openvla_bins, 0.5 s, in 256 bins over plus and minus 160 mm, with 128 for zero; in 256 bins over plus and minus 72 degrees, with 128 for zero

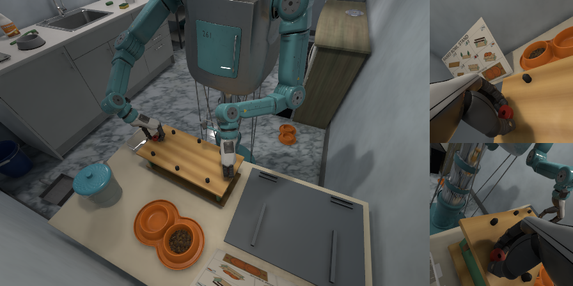R -265 -26 878, 2 65 76, 100 4 -6, 24, tips 15 25 125, 22 63 126, 4 64 126. L 45 104 753, 4 65 76, -9 -75 65, 25, tips 15 -24 124, 21 -65 125, 4 -63 125. Base. Camera 787, -3 -65 -76

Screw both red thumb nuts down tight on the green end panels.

128 129 127 130 185 195 15 129 145 123 128 121 124 128 123 126 127 127 130 132 185 195 16 129 110 123 127 138 125 128 134 126 128 128 128
